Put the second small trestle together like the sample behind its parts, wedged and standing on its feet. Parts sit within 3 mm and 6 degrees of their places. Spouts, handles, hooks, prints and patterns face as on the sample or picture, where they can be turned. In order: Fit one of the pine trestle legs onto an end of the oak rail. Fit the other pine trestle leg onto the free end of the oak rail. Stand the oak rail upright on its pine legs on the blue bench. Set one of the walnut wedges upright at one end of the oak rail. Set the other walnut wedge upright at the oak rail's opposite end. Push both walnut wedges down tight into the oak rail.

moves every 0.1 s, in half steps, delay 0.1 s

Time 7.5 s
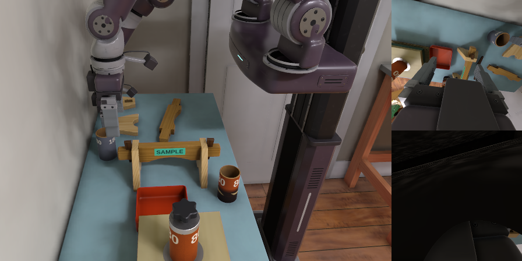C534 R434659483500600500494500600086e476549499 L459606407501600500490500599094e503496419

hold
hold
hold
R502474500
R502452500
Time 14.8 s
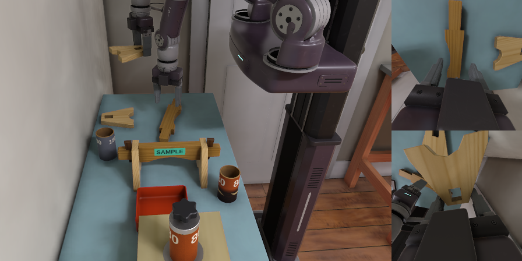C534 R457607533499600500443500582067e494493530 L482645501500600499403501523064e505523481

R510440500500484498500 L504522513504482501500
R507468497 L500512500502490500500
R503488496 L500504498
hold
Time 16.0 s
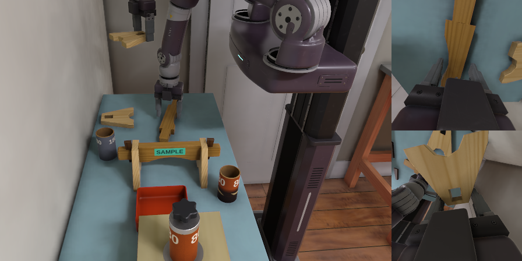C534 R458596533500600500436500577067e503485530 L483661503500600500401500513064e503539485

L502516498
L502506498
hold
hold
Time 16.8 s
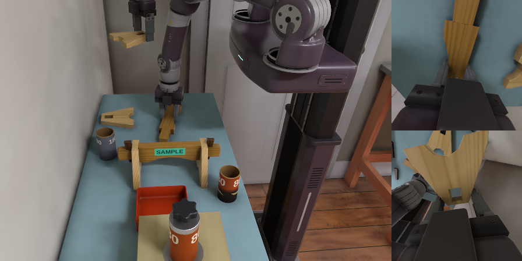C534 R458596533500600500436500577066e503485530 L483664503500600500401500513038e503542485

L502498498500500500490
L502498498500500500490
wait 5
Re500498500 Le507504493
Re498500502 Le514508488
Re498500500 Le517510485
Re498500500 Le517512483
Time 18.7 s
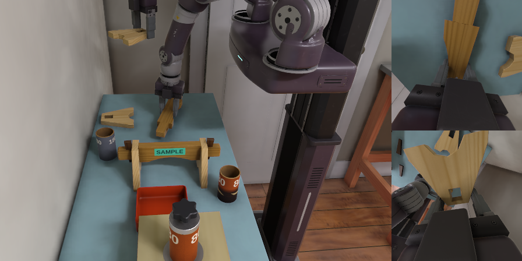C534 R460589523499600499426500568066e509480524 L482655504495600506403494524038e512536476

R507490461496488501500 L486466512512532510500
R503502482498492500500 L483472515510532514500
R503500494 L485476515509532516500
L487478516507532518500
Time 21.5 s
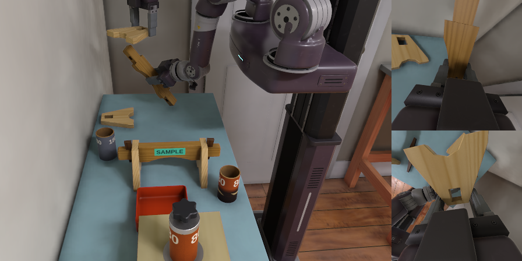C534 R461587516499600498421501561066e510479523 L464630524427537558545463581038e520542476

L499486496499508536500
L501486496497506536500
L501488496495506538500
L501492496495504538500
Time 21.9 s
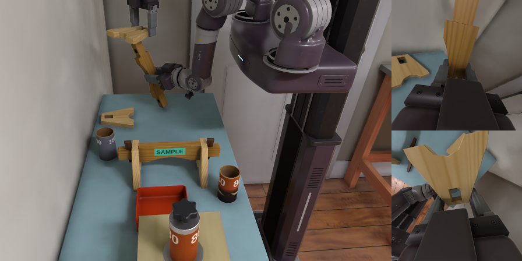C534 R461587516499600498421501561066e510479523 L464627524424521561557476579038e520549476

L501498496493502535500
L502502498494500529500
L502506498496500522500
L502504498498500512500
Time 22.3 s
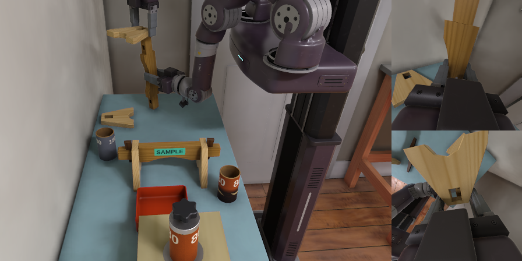C534 R461587516499600498421501561066e510479523 L463627524422503563562496578038e520558476

hold
hold
R512500510502502500500
R521504526504504501500
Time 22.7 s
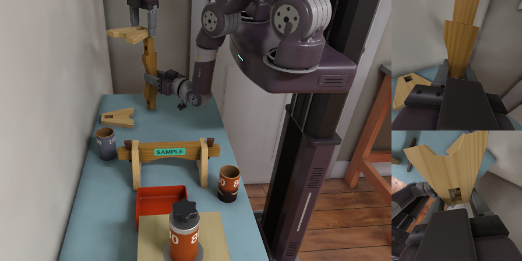C534 R461587516499600498421501561066e510479523 L463628524422500563563500578038e521561475

R526506533504504499500
R525506531504504499500
R517508517
R507508505
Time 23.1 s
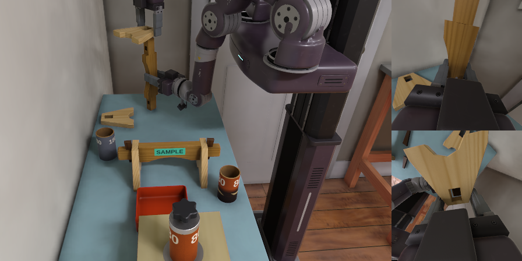C534 R465589523500600500422499563066e512479525 L463628524422500563563500578038e520561475

R502510498
R501510496
R502510498
R504510499
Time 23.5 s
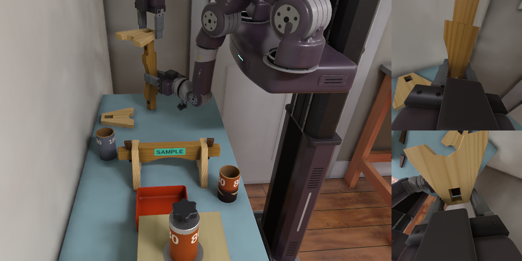C534 R466591524500600501423499563066e510480525 L463628524422500563563499578038e520561475

R504514499
R502514498
R502510498
hold
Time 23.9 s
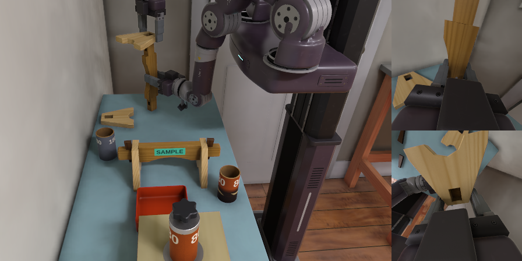C534 R466594524500600501422499563066e509481525 L464629523422502563563499578038e520561475

L502492498
hold
R502504498
R502514498
R502528498
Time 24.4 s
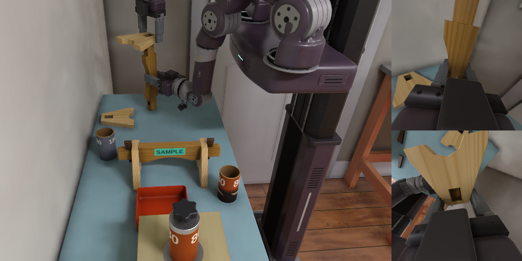C534 R466595524500600501422499563066e508481525 L463629523422501563563499578038e520561475

R502536498
R504538499
R504536499
R504534499
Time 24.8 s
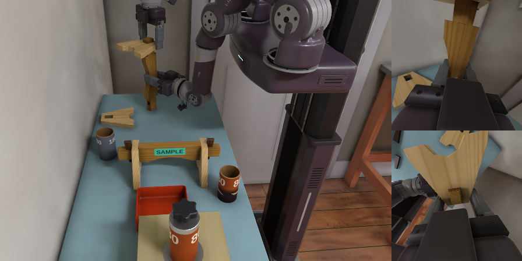C534 R466601524500600501422499563066e505484525 L463629523422501563563499578038e520561475

R502530498
R502526498
R502520498
R502512498
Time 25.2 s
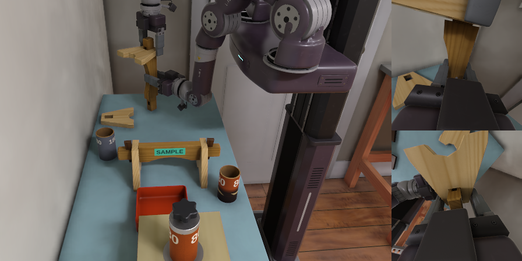C534 R466606524500600501422499563066e500488525 L463629523422501563563499578038e520561475

R502508498
hold
hold
R502508498502502500517
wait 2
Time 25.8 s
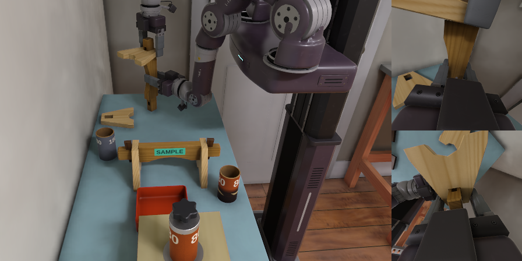C534 R466607524500600501423499563066e500488525 L463629523422501563563499578038e520561475

hold
R502482498 L505500497517500485500
R503456496 L502498498551500459500e490498510
R501436494 L502498498576500441500
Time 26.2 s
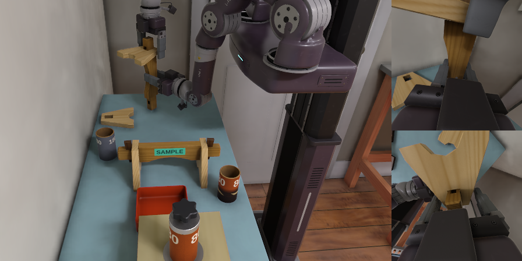C534 R466606524500600501423499564083e502486525 L463628524422501562562486577038e520560476

R494426491500504502500 L504498499583502436500
R479456484499512506500 L505498497583502436500
R458514472498520512500 L503496496583502436500
R447562466497526514500 L500498498583502436500
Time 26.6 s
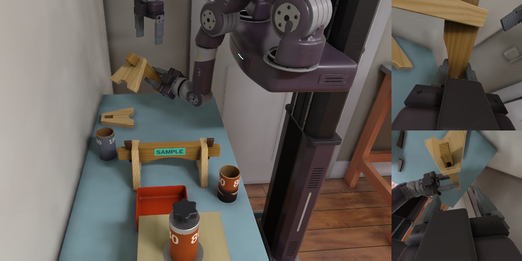C534 R464595522497600501426497567083e507481524 L464628524422500563542426553038e520561476

R445576465495528513500 L498498498581500436500
R446578463493528515503 L500498498581500436500
R450578464493528515500 L504496499583502436500
R450576464493528517500 L508488501568502450500
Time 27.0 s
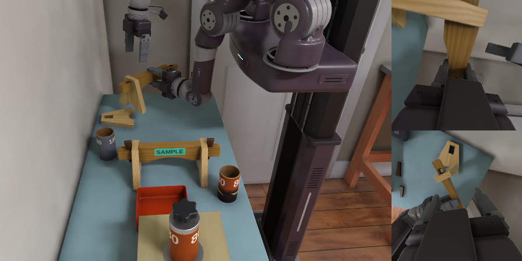C534 R450612514487599500443493582086e492496519 L463628524422501563490401488038e520561476

R448574464491528517500 L511470506540506471500
R446574463489530516500 L523464517522510482500
R446576463487530514500 L539468532519516483500
R446576463487530514500 L548476537524520482500
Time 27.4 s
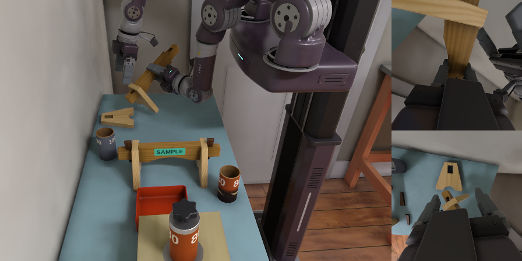C534 R438628507477597497463494593086e483512514 L467623526425501567465414462038e521555477

R448576464487528516500 L549478532524520480500
R459568470489524514500 L544480516522520478500
R475554481492516509500 L534480494522518478500
R490536490495508505500 L524482478522518478500
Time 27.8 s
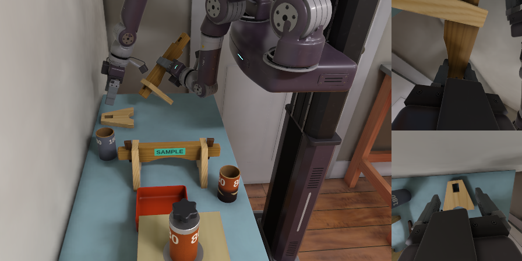C534 R429642501469595495480499598086e481527511 L475620532434500576448427455038e523552477

L515486474521516475500
L510490479519514473500
R502498498 L508490487519514473500
L511494494520514471500
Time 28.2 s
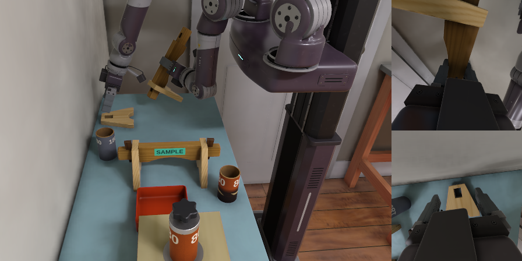C534 R427647500467594494484500599086e481532511 L479617527445500583428450452038e519549471

R502498498 L509494498518514471500
L506496499515512474500
L504496499512508480500
L504498499507504487500
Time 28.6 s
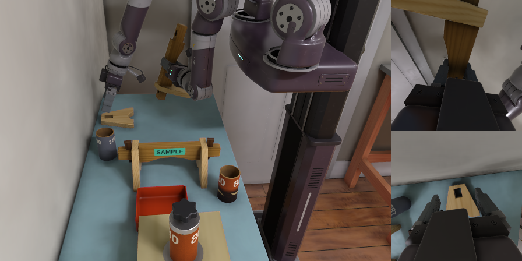C534 R427647500467594494484500599086e481532511 L480616527453500588415472455038e516548469

L504496499503502494500
hold
hold
L502498500502500498500
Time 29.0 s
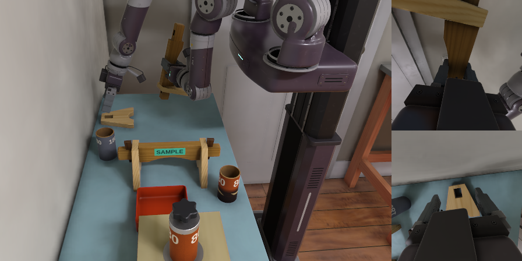C534 R427647500467594494484500599086e481532511 L481616527454500589414477455038e516548469

hold
hold
hold
R496512497
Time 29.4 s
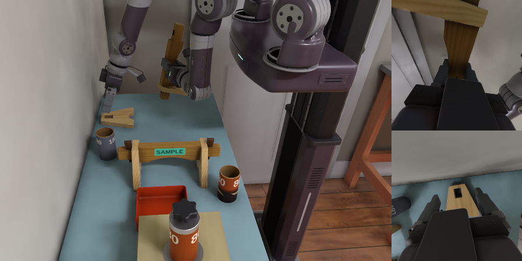C534 R427647500467594494484500599086e481532511 L481616527454500589413478455038e516548469

R490528498502500500500
R488538498
R488542498
R493542497
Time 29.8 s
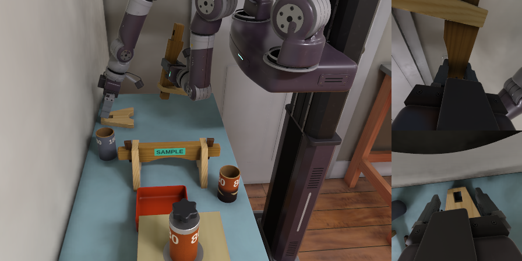C534 R425654500467594495484500599086e479538511 L481616527454500589413478455038e516548469

R498540498
R502530498
R502518498
R502508498
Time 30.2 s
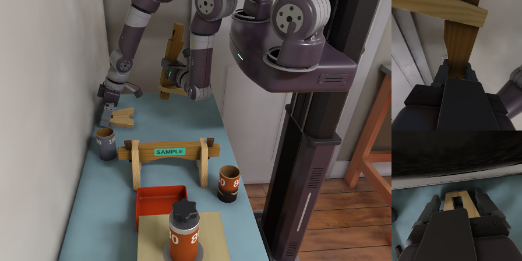C534 R424662500467594495484500599086e478548511 L481616527454500589413478455038e516548469

hold
hold
R502498500502500500460
R502498500502500500460
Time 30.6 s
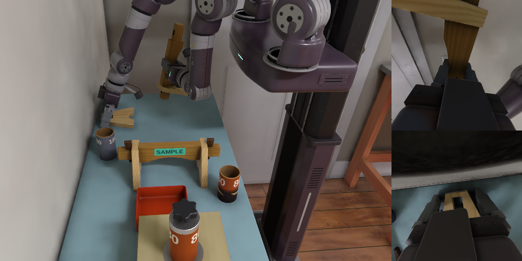C534 R424663500467594495484500599087e478549511 L481616527454500589413478455038e516548469

R502498500500502500460
R502498500500502500490
R502498498500500500490
R502498498500500500490
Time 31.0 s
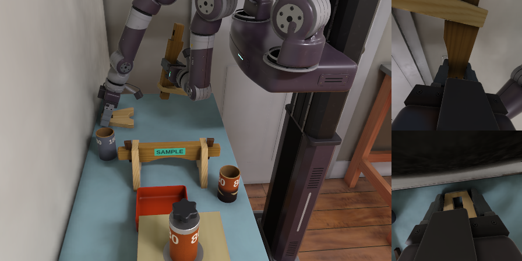C534 R424663500467594495484499599069e479549511 L481616527454500589413478455038e516548469

hold
hold
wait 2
R506468501500498502500
R511438504500496502500 L505496497
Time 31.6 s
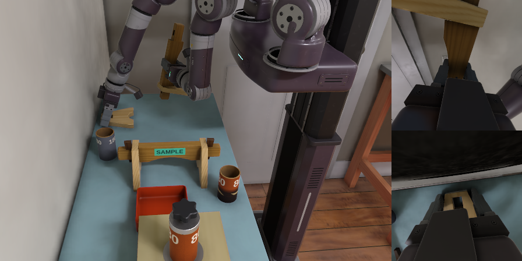C534 R424661500466594495484499599069e479547511 L481616527454500589413478455038e516548469

R528418515497490504500 L515494495502502502500
R545412529497482507500 L530494491503504507500
R554410537496480509500 L545506486502504511500
R556412539496480509500e531408542 L556520482504506511500
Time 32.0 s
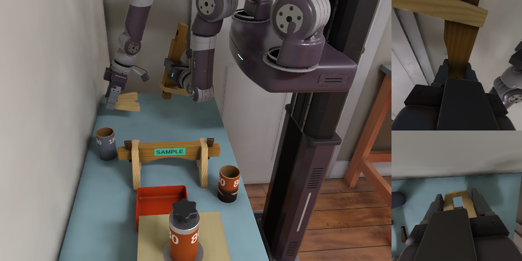C534 R431643506462592489473501596069e481526516 L486616525456497590414475457038e517550469

R556412539496478509500 L559528477506506511500
R552410538499478508500 L555532470504504509500
R548408539499480506500 L532526459500496502500
R544406539499482506500 L506518448495488495500
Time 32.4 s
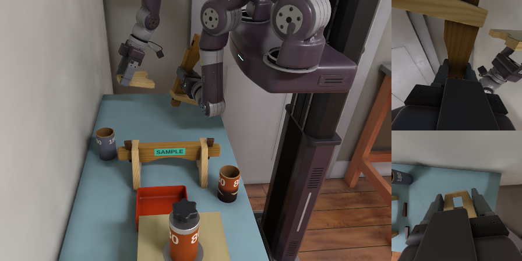C534 R441626513459589482460500592069e488512523 L496622520458492591414471458038e520557468

R542404538497482506500 L477508451496484491500
R542404538497484504500 L452502461498482489500
R542406538497484504500 L438500474498482489500
R542406538497486504500 L432498485499486494500
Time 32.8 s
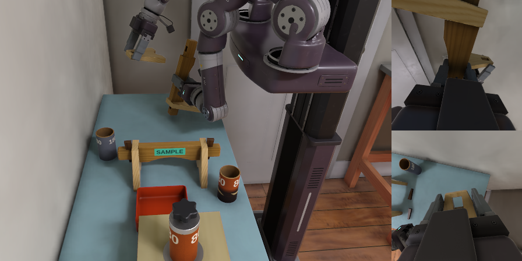C534 R450604523457587474448500586069e502489534 L487624511447499585418475448038e516557463

R544404539497488506500 L430498493501488496500
R542410536497490506500 L434500496501490496500
R536440527497492504500 L456510498
R523472517500494502500 L478518498
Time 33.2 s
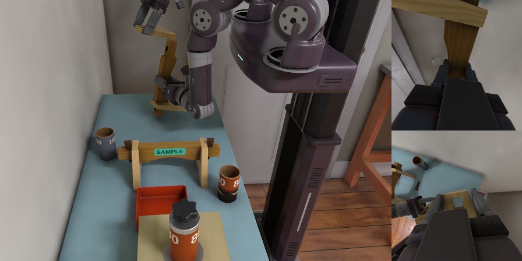C534 R458587530456585470443500582069e514478537 L474625510441500581421478443038e512556461

R511490506500496502500 L493512497500498500500
L500504498
hold
hold
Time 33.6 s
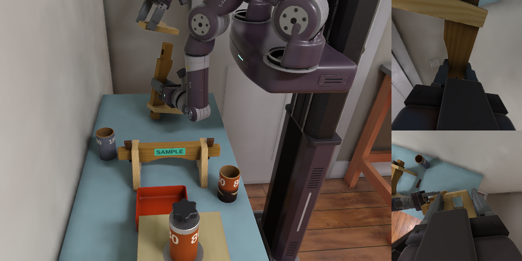C534 R459586531456584468441500581069e517476539 L473628510441500580422478442038e511559461

hold
hold
hold
R519500483
R536502468
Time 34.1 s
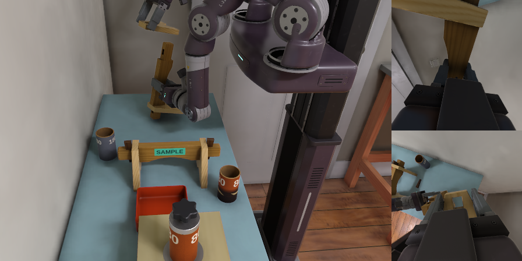C534 R460586531456584468441500581069e518476538 L473628510441500581421478442038e511559461

R549504456502500500500
R554504451
R556506450
R554506449500500500500
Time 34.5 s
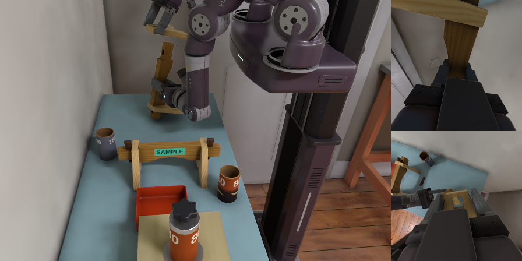C534 R470587522456584469441498581069e524475533 L473628510441500581421478442038e511559461

R549504454
R542504461500500498500
R525508476
R510512490
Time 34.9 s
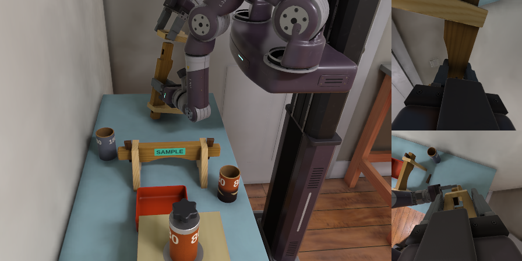C534 R479588513456585470442498581069e530475529 L473628510441500581421478442038e511559461

R501512496500500500500
R498510498
R498508498
R503510496
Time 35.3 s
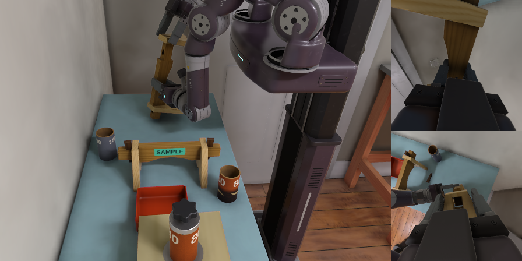C534 R479591513456585470442499581069e528477529 L473628510441500581421478442038e511559461

R501512496
R501514496
R500510498
hold
